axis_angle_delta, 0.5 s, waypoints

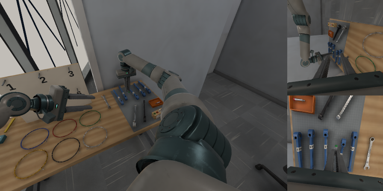R 546 -707 63, 0 2 -100, 61 79 2, 8. L 517 -358 226, -18 -82 -55, 8 54 -84, 40. Camera 95 -80 625, 35 -69 -63, -89 -45 0

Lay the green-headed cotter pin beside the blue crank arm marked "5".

right position: 0.0 -0.4 -5.0; rotation: -0.84 0.05 -0.53 1.2; gripper: 0.0
left position: -0.1 -0.1 0.0; rotation: -0.67 -0.31 -0.67 0.2
